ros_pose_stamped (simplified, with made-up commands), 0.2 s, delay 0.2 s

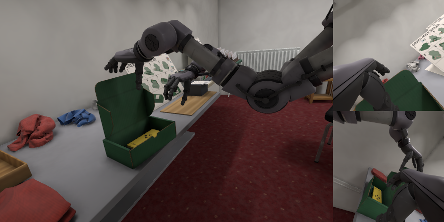R 632 10 916, 21 47 -86, 36 78 51, 72, tips 15 3 124, 24 90 125, 5 91 125, -11 40 66, -27 38 60. L 764 123 1034, 47 -16 -87, -82 28 -50, 96, tips 15 12 123, 26 -102 125, 5 -107 125, -16 -107 121, -40 -103 103. Base. Camera 367 690 1150, 39 -85 -36, -92 -38 -11
right_pose: {position: {x: 0.6317, y: 0.0098, z: 0.9164}, orientation: {x: 0.207, y: 0.942, z: 0.260, w: 0.056}}
right_gripper: {position: 0.0723}
right_thumb: {thumb_x: 0.0150, thumb_y: 0.0030, thumb_z: 0.1242}
right_index: {index_x: 0.0245, index_y: 0.0901, index_z: 0.1251}
right_middle: {middle_x: 0.0050, middle_y: 0.0905, middle_z: 0.1249}
right_ring: {ring_x: -0.0113, ring_y: 0.0399, ring_z: 0.0659}
right_little: {little_x: -0.0271, little_y: 0.0377, little_z: 0.0596}
left_pose: {position: {x: 0.7639, y: 0.1229, z: 1.0343}, orientation: {x: -0.564, y: 0.785, z: -0.211, w: 0.149}}
left_gripper: {position: 0.0960}
left_thumb: {thumb_x: 0.0147, thumb_y: 0.0117, thumb_z: 0.1231}
left_index: {index_x: 0.0256, index_y: -0.1023, index_z: 0.1255}
left_middle: {middle_x: 0.0050, middle_y: -0.1065, middle_z: 0.1250}
left_ring: {ring_x: -0.0161, ring_y: -0.1066, ring_z: 0.1213}
left_little: {little_x: -0.0399, little_y: -0.1027, little_z: 0.1028}
base: {forward: 0.0000, left: 0.0000, turn_left: 0.000}

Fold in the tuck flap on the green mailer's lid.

right_pose: {position: {x: 0.6319, y: 0.0064, z: 0.9166}, orientation: {x: 0.207, y: 0.942, z: 0.259, w: 0.056}}
right_gripper: {position: 0.0721}
right_thumb: {thumb_x: 0.0151, thumb_y: 0.0029, thumb_z: 0.1241}
right_index: {index_x: 0.0242, index_y: 0.0896, index_z: 0.1250}
right_middle: {middle_x: 0.0050, middle_y: 0.0906, middle_z: 0.1249}
right_ring: {ring_x: -0.0113, ring_y: 0.0399, ring_z: 0.0660}
right_little: {little_x: -0.0271, little_y: 0.0377, little_z: 0.0589}
left_pose: {position: {x: 0.7637, y: 0.1200, z: 1.0342}, orientation: {x: -0.564, y: 0.784, z: -0.211, w: 0.148}}
left_thumb: {thumb_x: 0.0147, thumb_y: 0.0121, thumb_z: 0.1238}
left_index: {index_x: 0.0257, index_y: -0.1051, index_z: 0.1249}
left_middle: {middle_x: 0.0050, middle_y: -0.1057, middle_z: 0.1257}
left_ring: {ring_x: -0.0161, ring_y: -0.1068, ring_z: 0.1212}
left_little: {little_x: -0.0401, little_y: -0.1027, little_z: 0.1028}
base: {forward: 0.0002, left: -0.0009, turn_left: 0.000}
